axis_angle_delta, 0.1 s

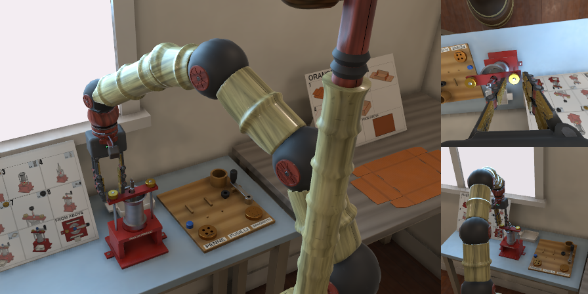R 711 73 228, -1 0 -100, 27 96 -1, 40. Camera -304 641 1118, 61 -57 -55, -67 -74 3

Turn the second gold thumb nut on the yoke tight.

position: -0.1 0.0 0.1; rotation: 0.12 -0.14 0.98 1.0; gripper: 0.0
